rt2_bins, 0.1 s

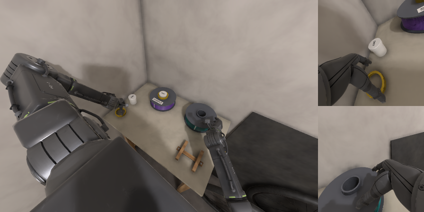R 591 70 94, 46 64 -62, 84 -55 5, 60, tips 13 -11 103, 13 88 104, 5 37 63, -8 34 56, -18 33 50. L 330 568 53, 1 -1 -100, -69 -72 0, 81, tips 13 11 103, 20 -88 105, 5 -89 105, -8 -34 56, -18 -33 50. Base. Camera 111 53 669, 49 42 -76, 65 -76 0

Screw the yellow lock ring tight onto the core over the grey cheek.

0 128 128 127 129 128 127 63 128 128 128 128 128 128 128 128 128 128 128 128 128 128 128 126 130 127 128 128 128 0 128 128 128 128 128 128 128 128 128 128 128 128 128 128 128 128 128 128
